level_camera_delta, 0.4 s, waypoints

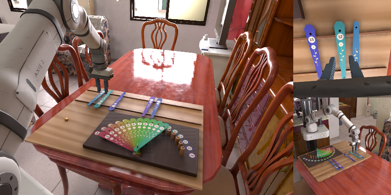R -214 440 808, 0 100 0, -96 0 27, 31. Base. Camera 513, 2 51 86, 100 -3 0

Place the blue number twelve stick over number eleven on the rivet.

R500544500500500500500 B500500500
